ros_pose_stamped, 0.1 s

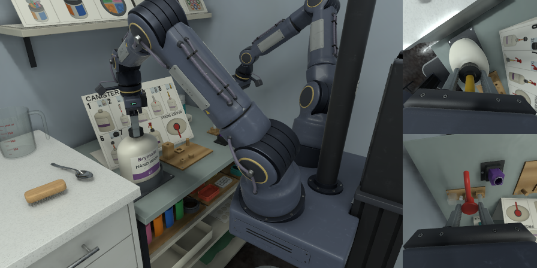R 482 -372 164, 32 -2 -95, 7 100 0, 36. L 534 157 211, 0 0 -100, 81 -59 0, 46. Base. Camera -151 708 599, 54 -72 -43, -80 -60 -2
right_pose: {position: {x: 0.4817, y: -0.3719, z: 0.1639}, orientation: {x: 0.032, y: 0.986, z: -0.007, w: 0.164}}
right_gripper: {position: 0.0364}
left_pose: {position: {x: 0.5339, y: 0.1568, z: 0.2114}, orientation: {x: 0.891, y: 0.453, z: 0.000, w: 0.001}}
left_gripper: {position: 0.0464}
base: {forward: 0.0000, left: 0.0000, turn_left: 0.000}

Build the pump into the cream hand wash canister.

right_pose: {position: {x: 0.4815, y: -0.3720, z: 0.1639}, orientation: {x: 0.032, y: 0.986, z: -0.007, w: 0.164}}
right_gripper: {position: 0.0003}
left_pose: {position: {x: 0.5341, y: 0.1569, z: 0.2128}, orientation: {x: 0.975, y: 0.224, z: -0.001, w: 0.000}}
left_gripper: {position: 0.0430}
base: {forward: 0.0001, left: -0.0002, turn_left: -0.001}
